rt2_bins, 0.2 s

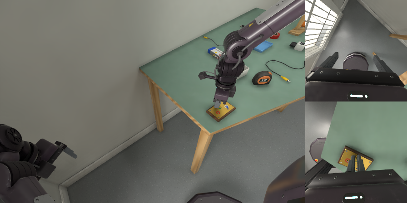R 227 -462 36, 0 0 -100, 3 -100 0, 6. L 612 47 146, 0 0 -100, 0 -100 0, 110. Base. Camera 255 11 595, 35 -54 -77, -90 -42 -12

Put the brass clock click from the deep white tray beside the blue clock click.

0 128 128 128 127 128 128 255 128 128 128 128 128 128 0 128 128 128
